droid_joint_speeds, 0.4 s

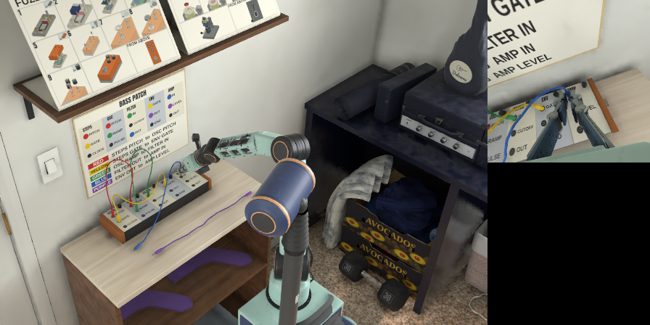R joints 49 23 47 108 -44 16 32, 660 -88 95, 68 -3 -73, -7 -100 -2, 9. Torso joints 223. Base. Camera -744 1004 1532, 55 -56 -62, -70 -71 1

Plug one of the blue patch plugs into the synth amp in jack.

[-0.07, 0.01, -0.09, 0.02, -0.05, -0.05, 0.06, 1.00, 0.000, 0.000, 0.000, 0.000]
